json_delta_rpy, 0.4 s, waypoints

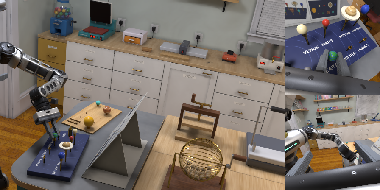R 372 -97 1257, -26 96 -7, 95 27 13, 110. L 524 107 962, 72 -17 -68, -23 -97 0, 22. Camera 1536 -968 1826, -45 81 -39, 84 53 13

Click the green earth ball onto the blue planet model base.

{"left": {"position": {"x": -0.2, "y": 0.5, "z": -10.8}, "grip": 0.11}}
